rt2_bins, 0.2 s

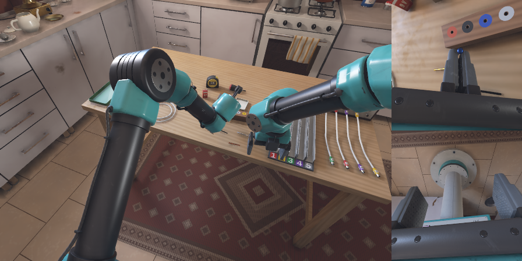R 513 -133 157, 0 0 -100, 0 -100 0, 94. L 785 27 74, 70 8 -71, -41 -77 -49, 3. Camera 49 15 702, 68 13 -72, 18 -98 0

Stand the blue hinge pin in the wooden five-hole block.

0 128 128 128 128 128 128 0 139 114 131 83 124 156 255
